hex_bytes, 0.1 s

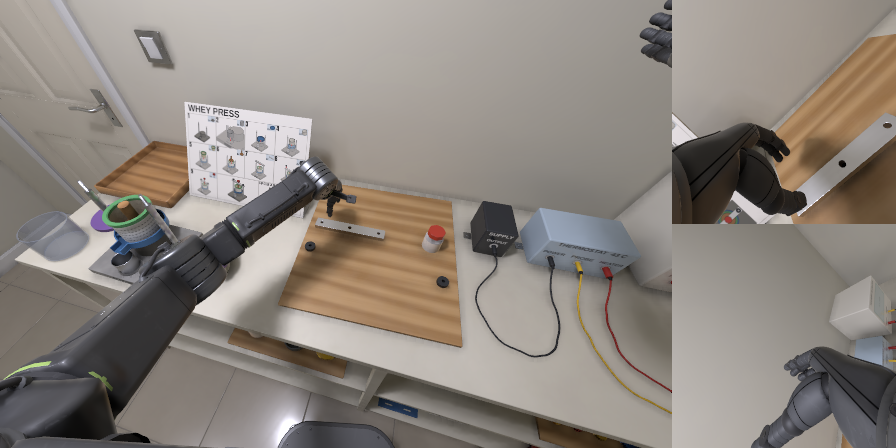R 335 50 369, -24 0 97, 92 33 23, 81, tips 13 -10 103, 18 89 104, 3 90 105, -11 90 102, -24 88 86. L -9 528 528, -3 100 2, -26 1 -97, 46, tips 12 -10 105, 20 -68 105, 6 -69 105, -8 -34 56, -18 -33 50. Base. Camera 1494, 0 75 66, 100 0 0

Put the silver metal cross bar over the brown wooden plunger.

80080080080080080000080080080080080080080080080080080080080080080087A8028787F08198016FB800800800800800800800800800800800800800800800800800800
